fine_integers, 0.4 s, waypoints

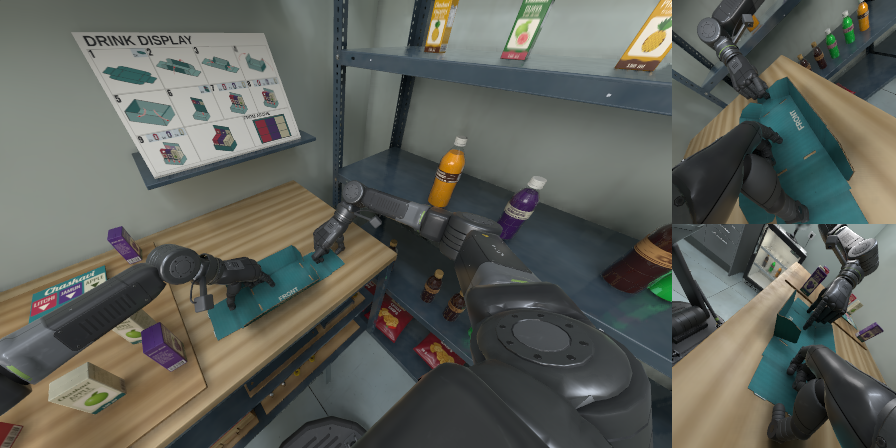R 469 -296 -2, 0 6 -100, -6 100 6, 28, tips 16 16 107, 16 75 107, 6 44 75, -10 40 66, -21 39 60. L 464 -58 13, 0 -2 -100, -7 100 -2, 67, tips 15 11 122, 15 -99 125, 6 -43 75, -10 -40 66, -22 -40 59. Base. Head -34 40. Camera 75 -50 548, 62 -43 -66, -56 -83 1
46888,-29618,-222,958,-31368,-900,2836,1623,1620,10678,1635,7545,10718,607,4368,7471,-995,4038,6641,-2095,3907,5978,46371,-5779,1326,-1131,31359,-238,6718,1503,1099,12244,1520,-9914,12540,600,-4325,7454,-1004,-3993,6627,-2160,-3955,5910,0,0,0,-5905,6924

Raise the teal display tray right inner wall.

46856,-29150,315,1032,-31310,-1032,2490,1723,1927,10670,1629,7510,10724,655,4368,7459,-959,4052,6614,-2125,3913,6002,46263,-5523,267,-1131,31423,-4,5231,1598,712,12348,1548,-9102,12746,589,-4292,7536,-1011,-3998,6625,-2154,-3930,5989,0,16,3,-5905,6924
